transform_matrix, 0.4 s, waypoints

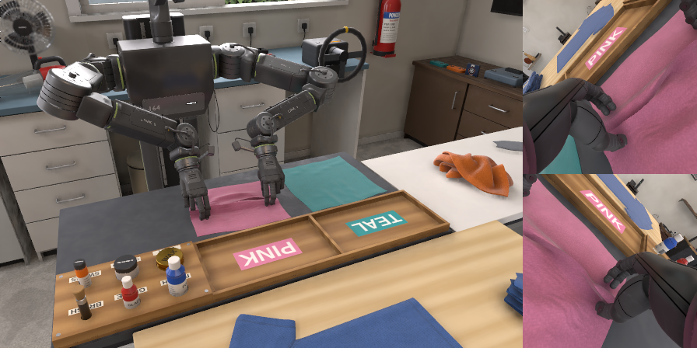R 471 -17 12, 5 0 -100, 100 1 5, 30, tips 13 22 103, 20 64 105, 5 64 105, -8 34 54, -18 33 50. L 480 168 13, 4 -1 -100, -99 13 -4, 37, tips 12 -13 104, 19 -62 105, 6 -62 104, -8 -34 54, -18 -33 49. Base. Camera 1345 -188 618, -81 32 -49, 37 93 -1
right matrix: -0.013 0.999 0.046 0.471 1.000 0.012 0.002 -0.017 0.001 0.046 -0.999 0.012; gripper: 0.030; thumb: 0.013 0.022 0.103; index: 0.020 0.064 0.105; middle: 0.005 0.064 0.105; ring: -0.008 0.034 0.054; little: -0.018 0.033 0.050
left matrix: -0.128 -0.991 0.035 0.480 -0.992 0.128 -0.012 0.168 0.007 -0.037 -0.999 0.013; gripper: 0.037; thumb: 0.012 -0.013 0.104; index: 0.019 -0.062 0.105; middle: 0.006 -0.062 0.104; ring: -0.008 -0.034 0.054; little: -0.018 -0.033 0.049
base: 0.000 0.000 0.000

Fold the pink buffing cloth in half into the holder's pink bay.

right matrix: -0.013 0.998 0.056 0.477 1.000 0.013 -0.002 -0.017 -0.003 0.056 -0.998 0.009; gripper: 0.013; thumb: 0.014 0.035 0.100; index: 0.019 0.055 0.104; middle: 0.005 0.055 0.103; ring: -0.008 0.034 0.053; little: -0.017 0.033 0.048
left matrix: -0.128 -0.990 0.056 0.487 -0.992 0.128 -0.010 0.167 0.003 -0.056 -0.998 0.009; gripper: 0.024; thumb: 0.013 -0.014 0.104; index: 0.019 -0.060 0.105; middle: 0.006 -0.059 0.105; ring: -0.008 -0.034 0.056; little: -0.018 -0.033 0.050
